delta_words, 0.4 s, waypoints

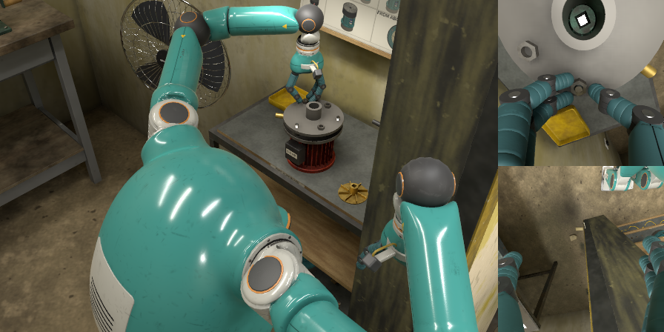R 218 723 508, 0 100 0, -53 0 85, 126, tips 0 -75 146, 12 74 147, -12 74 147. L 132 848 1239, -1 100 0, -97 -1 -25, 15, tips 0 16 145, 12 -16 147, -12 -16 147. Base. Camera 1024, -2 66 75, 100 3 0

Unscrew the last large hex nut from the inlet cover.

R right 0 L left 1 down 2 near 1 tipaway 0 close 15t500494498i500505499m500506499 B500500500
